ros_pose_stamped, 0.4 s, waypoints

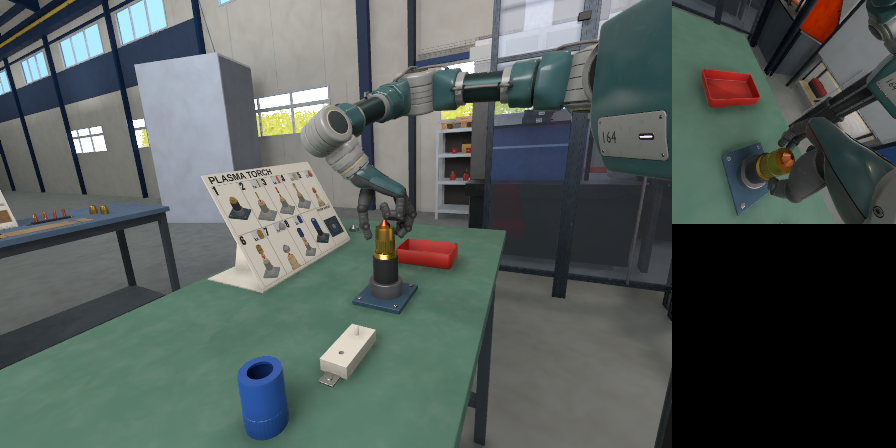R 442 -84 1002, 0 1 -100, -94 -34 0, 48, tips 15 15 124, 24 78 126, 6 78 125, -10 40 66, -21 39 60. Base. Camera 395 530 1176, 22 -94 -24, -97 -21 -6
pose: {position: {x: 0.4423, y: -0.0840, z: 1.0020}, orientation: {x: -0.820, y: 0.573, z: 0.005, w: 0.004}}
gripper: {position: 0.0480}
thumb: {thumb_x: 0.0148, thumb_y: 0.0150, thumb_z: 0.1244}
index: {index_x: 0.0240, index_y: 0.0780, index_z: 0.1256}
middle: {middle_x: 0.0060, middle_y: 0.0781, middle_z: 0.1252}
ring: {ring_x: -0.0097, ring_y: 0.0404, ring_z: 0.0659}
little: {little_x: -0.0214, little_y: 0.0391, little_z: 0.0596}
base: {forward: 0.0000, left: 0.0000, turn_left: 0.000}

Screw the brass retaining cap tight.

pose: {position: {x: 0.4433, y: -0.0851, z: 1.0021}, orientation: {x: -0.852, y: 0.523, z: -0.001, w: 0.001}}
gripper: {position: 0.0320}
thumb: {thumb_x: 0.0154, thumb_y: 0.0258, thumb_z: 0.1235}
index: {index_x: 0.0235, index_y: 0.0674, index_z: 0.1252}
middle: {middle_x: 0.0060, middle_y: 0.0696, middle_z: 0.1244}
ring: {ring_x: -0.0107, ring_y: 0.0404, ring_z: 0.0659}
little: {little_x: -0.0212, little_y: 0.0391, little_z: 0.0594}
